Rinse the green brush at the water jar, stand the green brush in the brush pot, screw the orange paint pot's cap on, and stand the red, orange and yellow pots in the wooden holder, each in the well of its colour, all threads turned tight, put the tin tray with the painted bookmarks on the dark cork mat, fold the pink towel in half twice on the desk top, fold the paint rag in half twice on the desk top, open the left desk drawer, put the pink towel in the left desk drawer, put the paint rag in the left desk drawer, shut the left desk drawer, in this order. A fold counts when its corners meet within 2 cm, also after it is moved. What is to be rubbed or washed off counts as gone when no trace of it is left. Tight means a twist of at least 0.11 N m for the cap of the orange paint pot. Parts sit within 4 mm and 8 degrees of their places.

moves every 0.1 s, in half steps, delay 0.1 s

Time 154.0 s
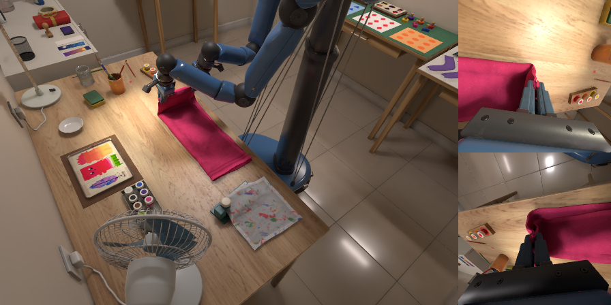C550 R470702513464592516550533420009e541677559 L438702490477594525445466576009e525673469

B473538500
B471540500
B470541500
B469542500
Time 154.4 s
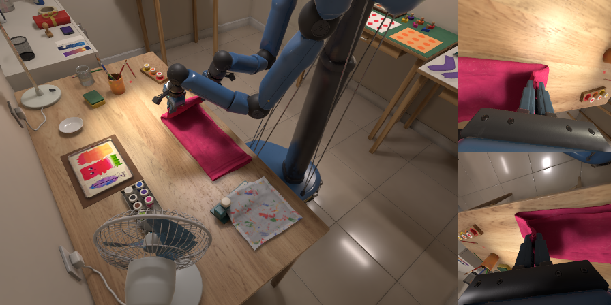C550 R483702496464592516550533420009e553677542 L450702473477594525445466576009e537673453

B468543500
B468543499
B470541499
B471540500
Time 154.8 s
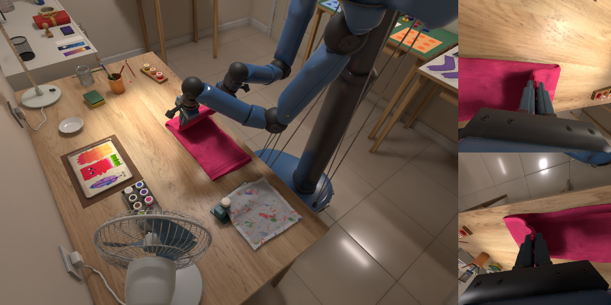C550 R497702477464592516550533420009e568677524 L465702455477594525445466576009e551673434

B472539500
B473537500
B475533499
B478530500
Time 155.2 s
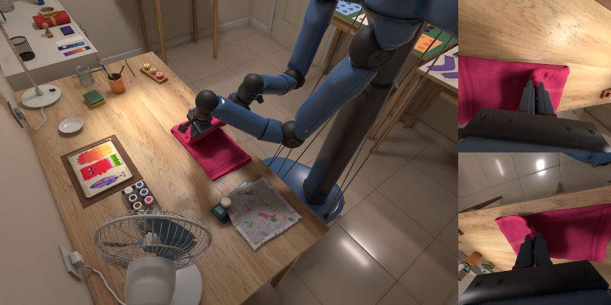C550 R510702460464592516550533420009e581677507 L477702438477594525445466576009e564673417

B481526500
B484523500
B487518500
B490514500
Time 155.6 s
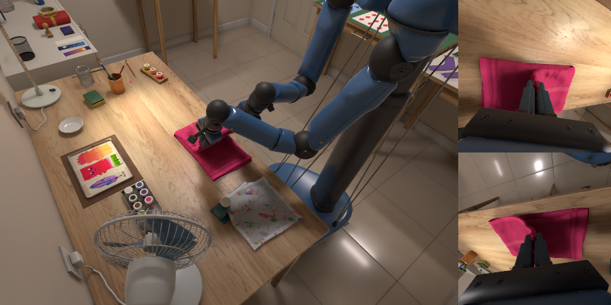C550 R519702448464592516550534420009e591677493 L486702426477594526445466576009e574673403

B493509500
B496504500
hold
hold
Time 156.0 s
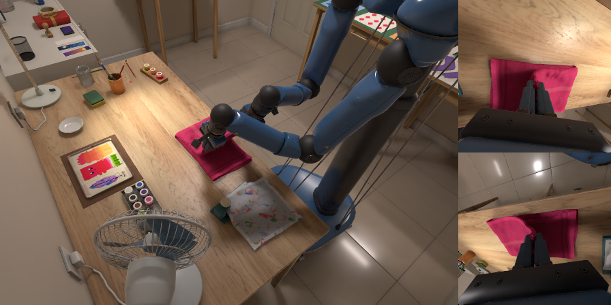C550 R521702446464592516550534420009e593677490 L488702423477594526445466576009e576673401

hold
hold
hold
hold
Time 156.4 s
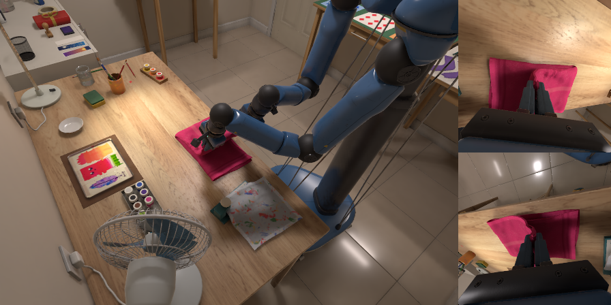C550 R520702446464592516550533420009e593677491 L488702424477594525445466577009e576673401

hold
hold
R502506494502500502500 L502506494502500502500
R507512486504500504500 L507512486504500504500
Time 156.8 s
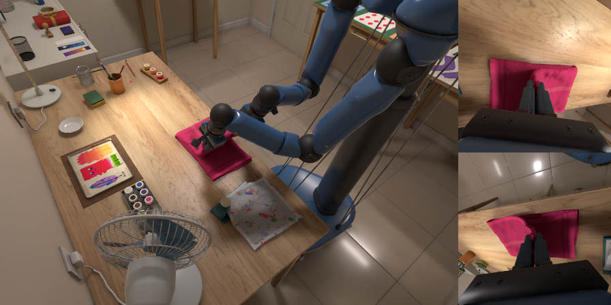C550 R521702446464592516549534420009e593677490 L488702424477594526445466576009e576673401

R512520479506502504500 L512520479508500505500
R514528475508502505500 L512528475510500507500
R512532475510502507500 L512534475510500507500
R510534479510502507500 L512536477508500507500
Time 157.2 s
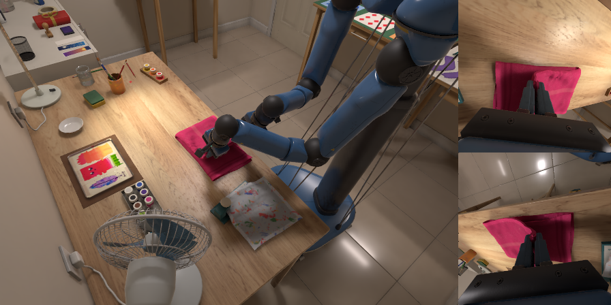C550 R523708441461590521547539421009e594677489 L490707419473591531447459574009e582675399

R509536483508502507500 L510538479508500507500
R509538483506502506500 L509538483508500507500
R509536487506502504500 L507534486508500505500
R507530490506500502500 L507532490506500504500
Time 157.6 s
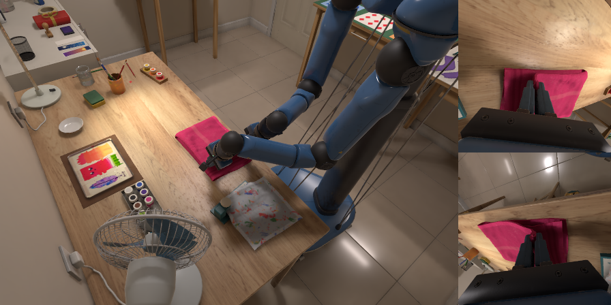C550 R525716437457586527544546423009e594676487 L493716415470588536449453572009e589677397

R504522494504500502500 L502522494
R502516496502500502500 L502516496502500502500
hold
R502502500 L500502500
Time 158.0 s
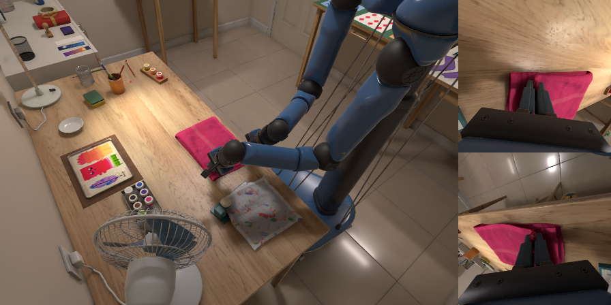C550 R525721436456585530543549424009e595676486 L493721413468587538450450571009e591678396

hold
hold
hold
R504500496496500498500
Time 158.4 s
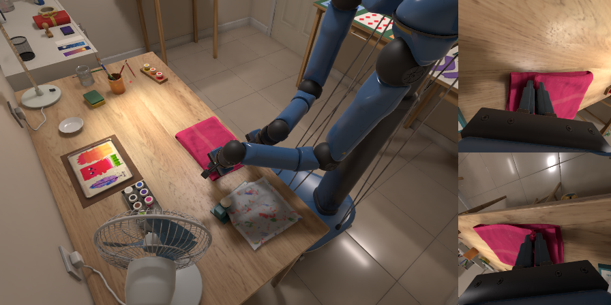C550 R526721436456585530543549424009e595676486 L493721414468587538450450571009e591678396

R507500492492498493513 L500500500500500500513
R504498494494498496500
hold
hold
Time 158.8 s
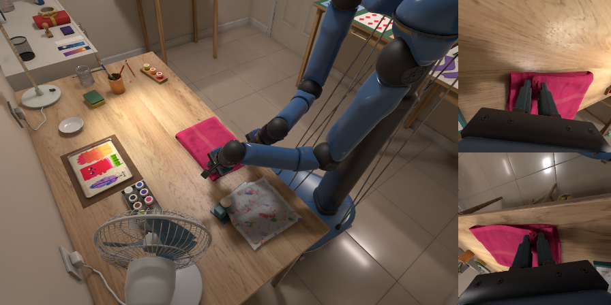C550 R526721435458587526545545423021e595676486 L493721414468587538450451571022e591678396

R500498498500500500514 L502498498500500500514
R502496496498500498500 L502496496
R504494496496500498514 L504494494496500498514
R507490492492498495500 L507490492492500495500
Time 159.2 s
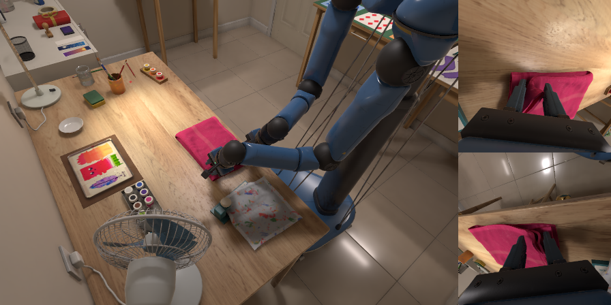C550 R527720434459588525546544422043e595676486 L494720413468587538449451571043e591678396

R509488489490496493511 L509486489490500493511
R509486487492498493500 L511486487490500493500
R511484485492498493500 L511484485492500493500
R511480485492498493500 L511482487492500493500
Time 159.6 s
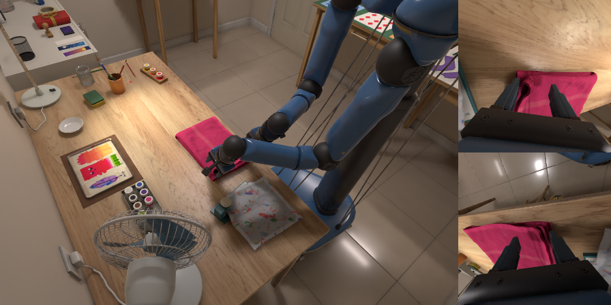C550 R529717432462591519549537421060e595676487 L496717410472591532447458574060e591677396

R511476487492498495500 L511478487492500495500
R507472490 L507470490
R504468494 L504466494500500498500
R502468496 L502468496
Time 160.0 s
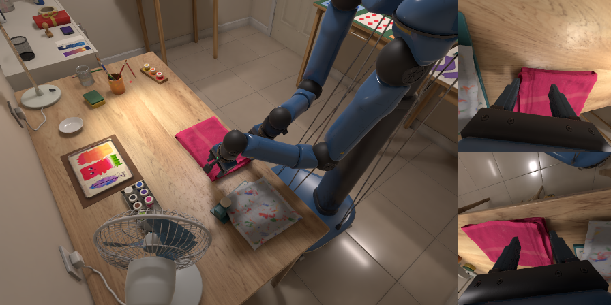C550 R531712429465592514551532420060e594676486 L497712408475593528446462576060e590677396

R502470496 L502472498
R502482498 L502482498
R500494500 L500494500
hold
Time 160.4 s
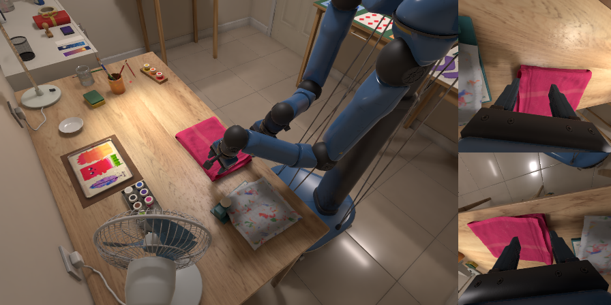C550 R531707429465592514551532420060e594676484 L498707407475593528446462575060e588677396

hold
R506502506500500498460 L503502492496500494460
R511504511500500498460 L505504484495500488460
R507506509498500496460 L503506490493500489460
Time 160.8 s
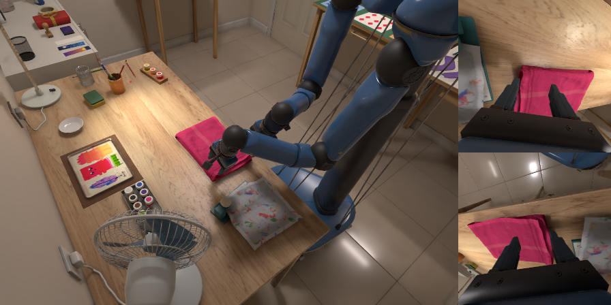C550 R532707430466593515551531420060e594676485 L498707406478594527445465576060e587677396

R502508504496498494500 L500506500492500493460
R498510504497498492460 L498510504492500493460
R498512506495498492460 L498512504492500493473
R498514504495498492500 L498516504492500495500
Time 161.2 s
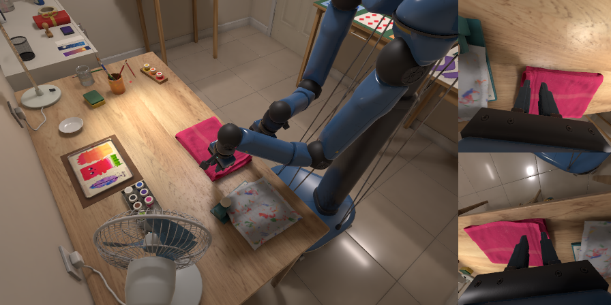C550 R532710431471595511554526420020e594676487 L498710406485597521443474578009e584676396

R498518504497500492500 L498516504492500495500
R498520502497500490500 L498518502492500495500
R498520502495498490500 L498520502494500496500
R498520502494498494500 L500522500494500496500
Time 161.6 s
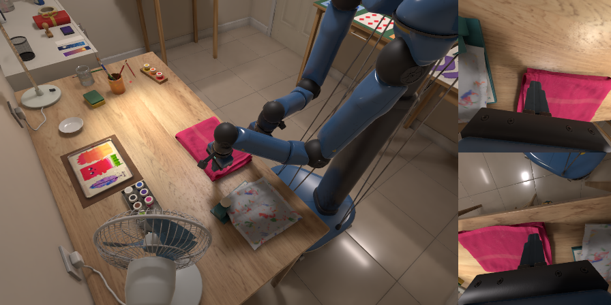C550 R532713431477597509556520419000e593676487 L497713406488598516442480579000e582675397

R502522502498500496500 L500522500496500496500
R504522498498500496500 L502522500496500498500
R502522496496500496500 L502522496496500498500
R504522494498500494500 L504522494496500498500
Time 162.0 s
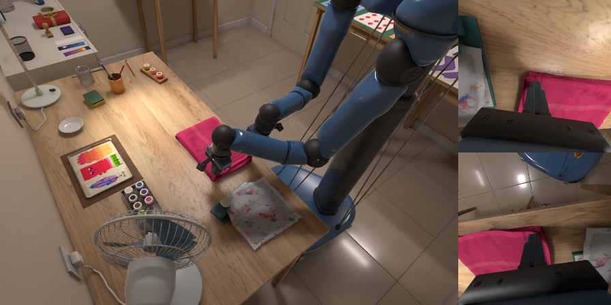C550 R532719431481598506557516419000e593677488 L498719406491599513442484580000e582675398

R505520492498500494500 L504518494496500498500
R504518494500500496500 L506518494
R504518496502500496500 L504516494
R502516496 L502512496
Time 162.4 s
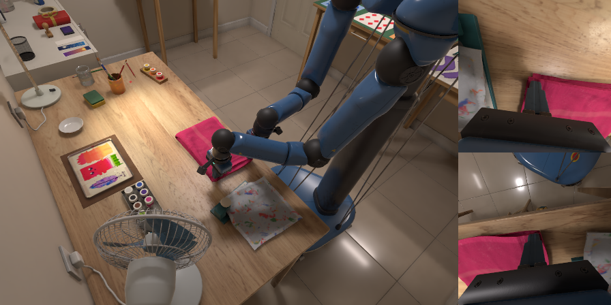C550 R533723430485599506557514419000e593676488 L499723405492599511441486580000e582675398

R502512498 L502510498
hold
hold
hold
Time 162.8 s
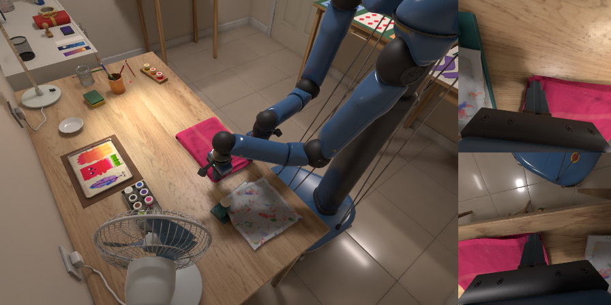C550 R533725430485599506557514419000e592676487 L499724405492599511441486580000e583676398

L498502502
R500500500 L498498504
R500488502 L498490506
R500476502 L496480506
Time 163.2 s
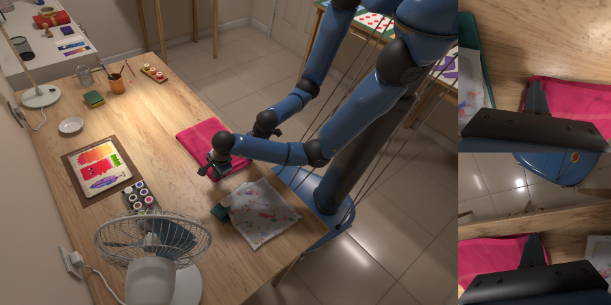C550 R533725430485599506557514419000e592676487 L499724405492599511441486580000e583675398

R500466502500500504500 L496468504502500502500
R498458502499500508500 L498458502504500502500
R500454502499500512500 L502454498506500504500
R500456500501500512500 L502456498506500504500
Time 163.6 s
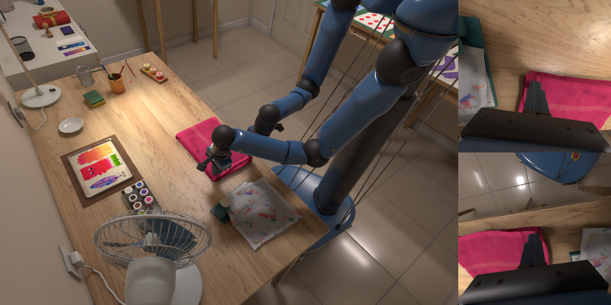C550 R532716430481598506557516419000e593676487 L498716406490599513442484580000e582675398

R500470500 L502470498504500502500
R500484500 L500482498
R498494500
L500498500
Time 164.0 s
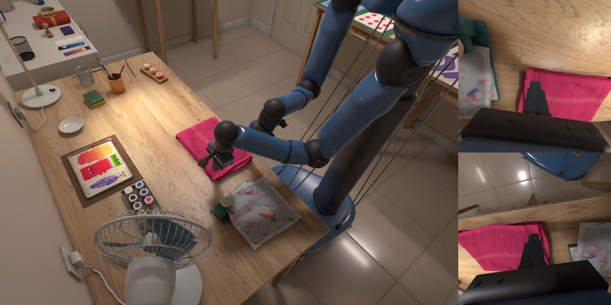C550 R533711430477597506556519419000e593676487 L498711405489598515442481579000e582675397

hold
hold
R502496500 L500496500
R502486500e502488500 L500486500e500486500
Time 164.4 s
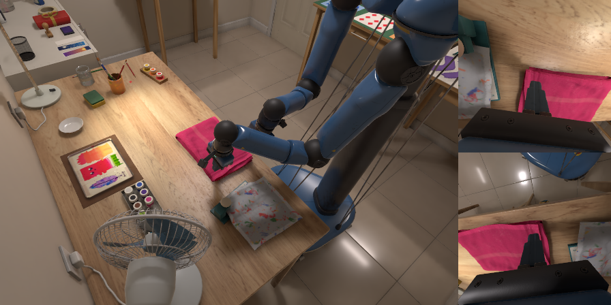C550 R532711430477597506556519419000e593676487 L498711405489598515442481579000e582675397

R500472500e502472500 L500472500e500472500
R500460500e500462500 L500460500e500462500
R500450500e498460498 L502450500e498460500
R500452500e500460498 L502452500e498460500
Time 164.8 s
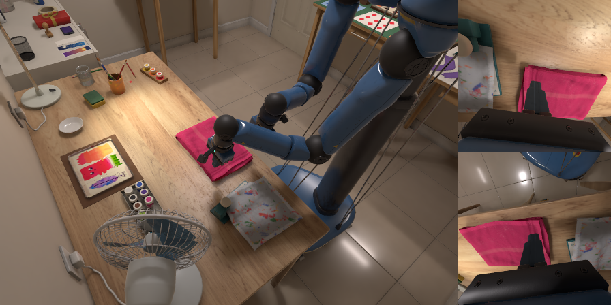C550 R533702430477597506556519419000e593669487 L498702405489598515442481579000e581668397

R500458500e500460500 L500458500e500460500
R500462500e502460500 L500462500e500460500
R500462500e502460500 L500462500e500460500
R500462500e502460500 L500462500e500460500
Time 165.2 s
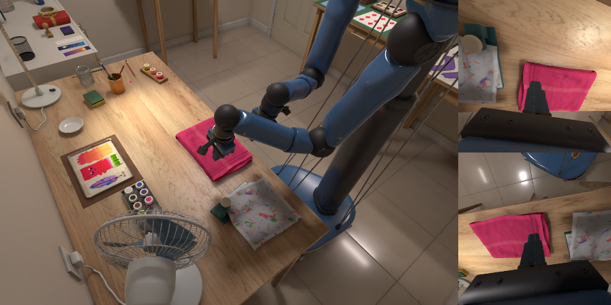C550 R532694430477597506556519419000e593662487 L498694405489598515442481579000e581661397

R500458500e502460500 L500458500e500460500
R500458500e500460500 L500458500e500460500
R500462500e502460500 L500460500e500460500
R500460500e502460502 L500460500e500460500
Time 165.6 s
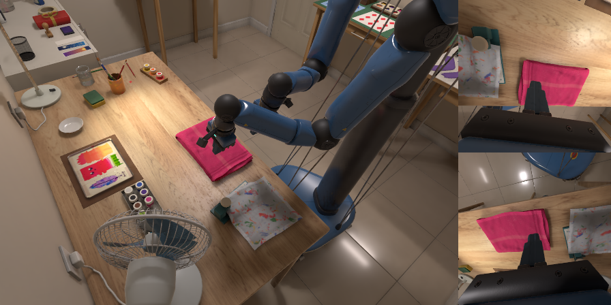C550 R532685430477597506556519419000e593653487 L498685405489598515442481579000e581652397

R502464500e502460502 L500464500e502460500
R500474500e504462504 L500474500e504462500
hold
hold
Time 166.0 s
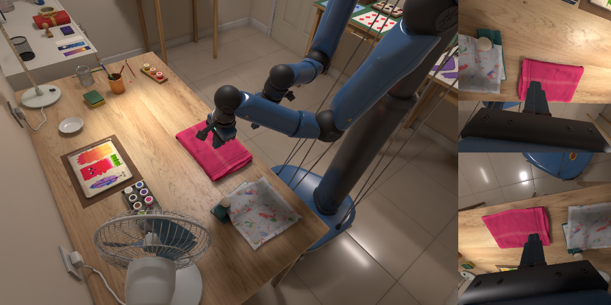C550 R532678430477597506556519419000e593643487 L498678405489598515442481579000e582642397

hold
R500496500
hold
hold
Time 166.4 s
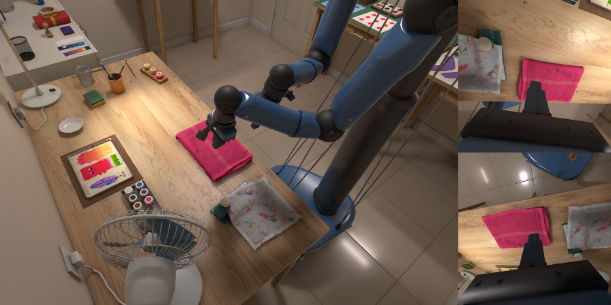C550 R532678430477597506556519419000e593644487 L498678405489598515442481579000e582643397

B500502506
B500504518
B499507531
B498511543
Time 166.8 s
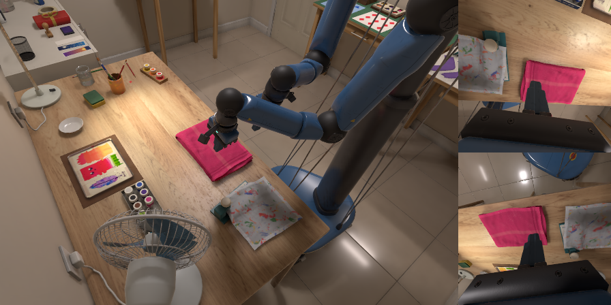C550 R533678426477597505559518421000e592644485 L500678400488598514439481577000e583643395

B498514553
B498516562
B498517568
B497517572
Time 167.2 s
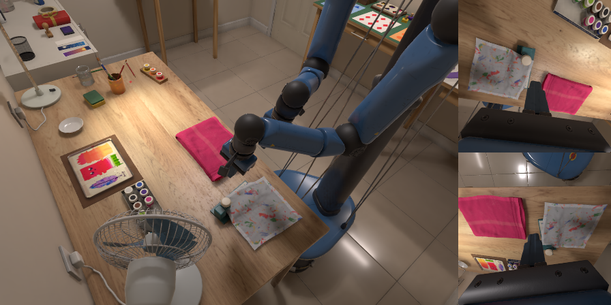C550 R540678403476597501572518433000e588644474 L512678372486598512427481565000e593643383

B497517573
B497517572
B498517569
B498515563
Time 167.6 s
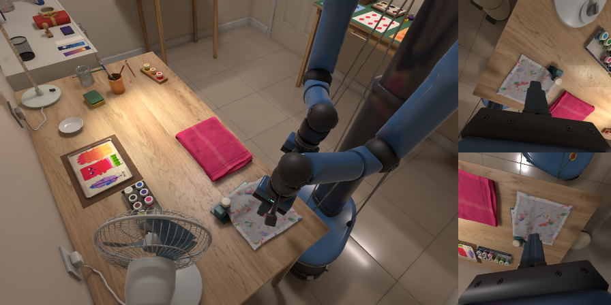C550 R555678377476597496585519450000e586644457 L534678340483598509414481547000e611643370

B498513554
B498511544
B499508533
B500505520
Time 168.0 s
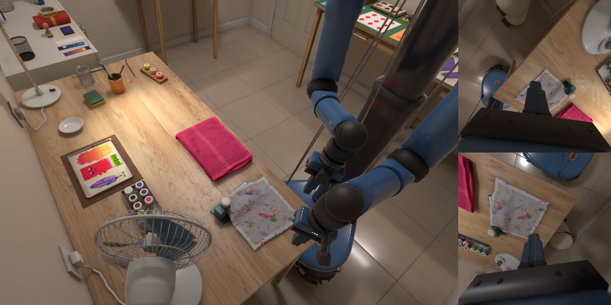C550 R569678361477597493592519464000e587644443 L554678321482598506408481533000e627643362

B500502508
hold
hold
hold
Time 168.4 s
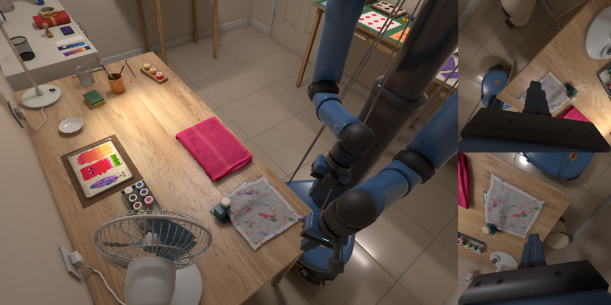C550 R571678359478597492592519467000e588644441 L557678319482598506407481531000e630643361

hold
hold
R493506512500494500517 L505506512500494500517
R482512527502486500522 L508512529500488500522
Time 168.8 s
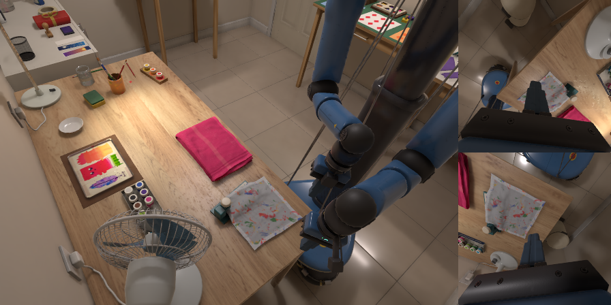C550 R570679360478597492593519468000e587644442 L558679320482598505406481529000e631643362

R473520544502478498500 L511520547502480500500
R466528554504474498528 L514526557502474498528
R464532558506472498500 L516532561502472498500
R464534556506470498507 L516534559502472498512
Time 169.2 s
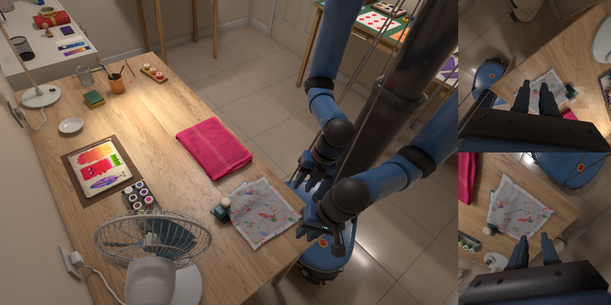C550 R564684369480598491597518484028e587646450 L560683330482598504403482514028e636645367

R464536554508470499500 L516538557504474496500
R466538552508472499506 L516540555504474494506
R466542552508472497500 L516542555504472494500
R466544552508472495500 L514544555504472494500
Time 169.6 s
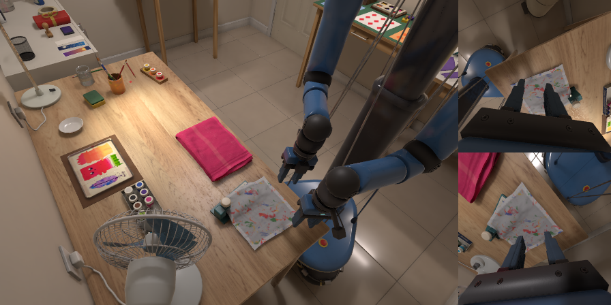C550 R555693383485599493598516510040e588647463 L564693344485599503402485490040e646647374

R468546552508474495500 L514546553505472492500
R468550552508474495500 L514550553503474490500
R469552548509474493500 L514552551503474490500
R471554544509474493500 L515554547503472490503
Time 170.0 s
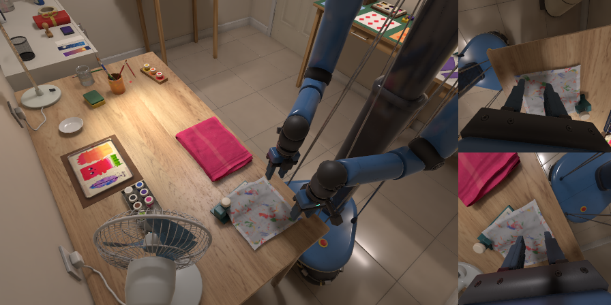C550 R549703393490599496595510528040e590647467 L567703355490600502404491472040e649647375

R475552534507474492500 L511552539501472492500
R482548527505474492500 L508548531499474492500
R489540519504476494500 L505542520499476492500
R493532512502478494500 L503534512498478494500
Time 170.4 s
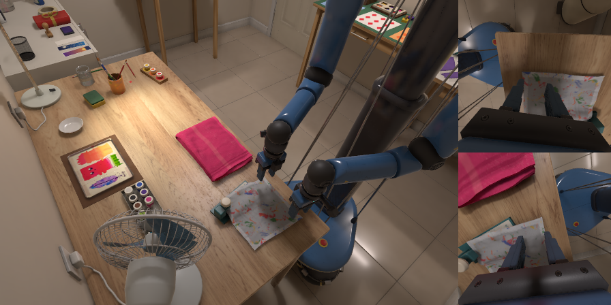C550 R544714400497600499588503547040e590647467 L569714363497600501412498453043e650647376

R496524506500484496500 L502524506500484496500
R498516504500490498500 L502514502500490498500
R500508502500494498500 L500506502500494500500
L500502502
